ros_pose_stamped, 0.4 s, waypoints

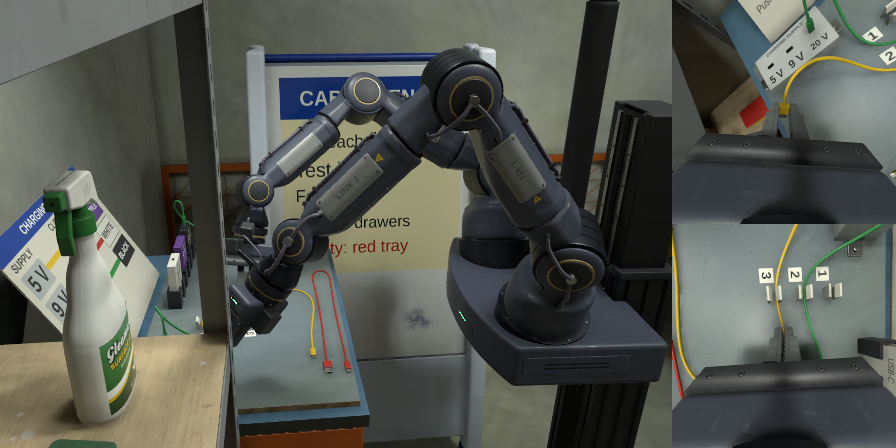R 610 4 29, 12 42 -90, 99 6 15, 3. L 620 259 90, 59 7 -80, -49 -76 -43, 14. Base. Camera 476 1046 630, -5 -92 -38, -100 5 0
right_pose: {position: {x: 0.6100, y: 0.0045, z: 0.0289}, orientation: {x: -0.657, y: -0.720, z: -0.198, w: 0.101}}
right_gripper: {position: 0.0027}
left_pose: {position: {x: 0.6204, y: 0.2590, z: 0.0897}, orientation: {x: -0.894, y: 0.317, z: -0.283, w: 0.140}}
left_gripper: {position: 0.0140}
base: {forward: 0.0000, left: 0.0000, turn_left: 0.000}

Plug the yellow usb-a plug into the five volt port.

right_pose: {position: {x: 0.6089, y: 0.0222, z: 0.0289}, orientation: {x: -0.658, y: -0.719, z: -0.199, w: 0.100}}
right_gripper: {position: 0.0003}
left_pose: {position: {x: 0.6384, y: 0.2450, z: 0.1069}, orientation: {x: -0.891, y: 0.135, z: -0.427, w: 0.076}}
left_gripper: {position: 0.0001}
base: {forward: 0.0002, left: 0.0000, turn_left: 0.000}
